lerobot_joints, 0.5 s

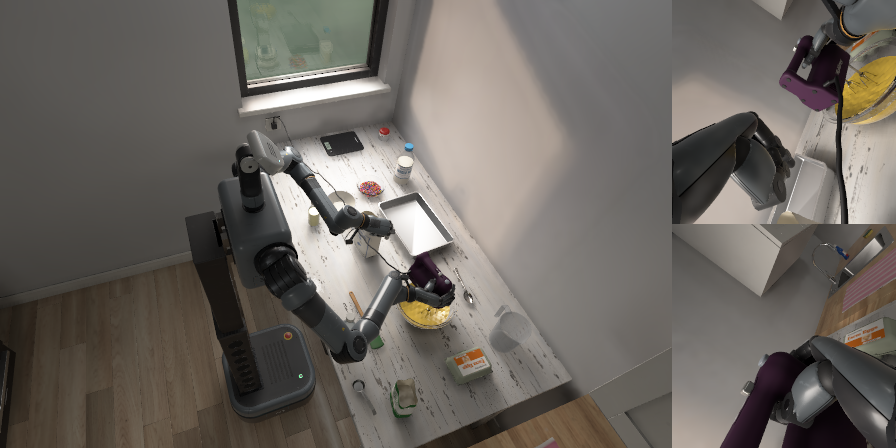R joints 26 46 -49 92 135 62 17, 687 -258 244, 95 30 3, 30 -95 -6, 27, tips 16 18 124, 25 63 123, 6 60 124, -16 81 121. L joints 41 46 -76 112 -14 -59 63, 565 27 235, 49 14 -86, -76 54 -35, 0, tips 23 -43 81, 23 -47 124, 6 -44 75, -13 -41 67. Torso joints 919. Base. Camera -47 -807 1552, 26 57 -78, 94 -35 6
{"right_j1.pos": 26.2, "right_j2.pos": 45.6, "right_j3.pos": -49.1, "right_j4.pos": 92.0, "right_j5.pos": 135.0, "right_j6.pos": 61.6, "right_j7.pos": 17.0, "right_grip.pos": 28, "right_thumb_x.pos": 16.5, "right_thumb_y.pos": 18.0, "right_thumb_z.pos": 124.4, "right_index_x.pos": 25.0, "right_index_y.pos": 63.1, "right_index_z.pos": 123.4, "right_middle_x.pos": 5.6, "right_middle_y.pos": 59.5, "right_middle_z.pos": 124.0, "right_ring_x.pos": -15.7, "right_ring_y.pos": 81.3, "right_ring_z.pos": 120.7, "left_j1.pos": 40.8, "left_j2.pos": 46.1, "left_j3.pos": -75.8, "left_j4.pos": 112.1, "left_j5.pos": -13.7, "left_j6.pos": -59.0, "left_j7.pos": 63.3, "left_grip.pos": 0, "left_thumb_x.pos": 23.2, "left_thumb_y.pos": -43.4, "left_thumb_z.pos": 80.6, "left_index_x.pos": 23.5, "left_index_y.pos": -47.1, "left_index_z.pos": 123.7, "left_middle_x.pos": 5.6, "left_middle_y.pos": -44.0, "left_middle_z.pos": 75.1, "left_ring_x.pos": -13.1, "left_ring_y.pos": -40.7, "left_ring_z.pos": 66.8, "t1.pos": 918.6, "forward.pos": 0.0, "left.pos": 0.0, "turn_left.pos": 0.0}

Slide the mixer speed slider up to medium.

{"right_j1.pos": 29.2, "right_j2.pos": 39.8, "right_j3.pos": -49.9, "right_j4.pos": 90.1, "right_j5.pos": 136.1, "right_j6.pos": 63.9, "right_j7.pos": 13.2, "right_grip.pos": 13, "right_thumb_x.pos": 23.6, "right_thumb_y.pos": 51.8, "right_thumb_z.pos": 117.3, "right_index_x.pos": 22.8, "right_index_y.pos": 42.2, "right_index_z.pos": 116.1, "right_middle_x.pos": 5.6, "right_middle_y.pos": 55.7, "right_middle_z.pos": 122.6, "right_ring_x.pos": -18.6, "right_ring_y.pos": 74.4, "right_ring_z.pos": 120.4, "left_j1.pos": 40.7, "left_j2.pos": 46.3, "left_j3.pos": -75.8, "left_j4.pos": 112.5, "left_j5.pos": -13.9, "left_j6.pos": -59.2, "left_j7.pos": 63.3, "left_grip.pos": 0, "left_thumb_x.pos": 23.3, "left_thumb_y.pos": -44.3, "left_thumb_z.pos": 80.2, "left_index_x.pos": 23.5, "left_index_y.pos": -47.9, "left_index_z.pos": 123.1, "left_middle_x.pos": 5.6, "left_middle_y.pos": -44.4, "left_middle_z.pos": 74.8, "left_ring_x.pos": -12.6, "left_ring_y.pos": -40.5, "left_ring_z.pos": 67.4, "t1.pos": 918.5, "forward.pos": 0.0, "left.pos": 0.0, "turn_left.pos": 0.0}
